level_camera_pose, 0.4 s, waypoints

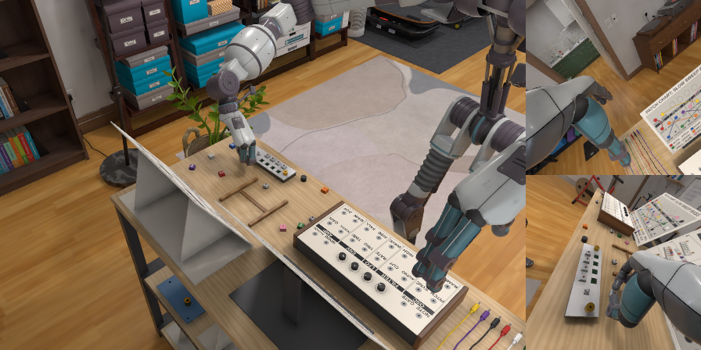R -68 908 1108, 0 100 0, 38 0 -92, 1, tips 24 42 133, 28 72 135, 8 55 80. L 262 453 369, 0 100 0, 86 0 52, 119, tips 22 14 152, 30 -130 154, 6 -130 154. Base. Camera 936, -1 66 75, 100 1 0
R483727527500600500538500408001t500500500i500500500m500500500 L566613342500600500586500552119t500500500i500500500m500500500 B500500500

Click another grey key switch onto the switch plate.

R484725527500600500532500405000t501506498i501495498m500501499 B500501500
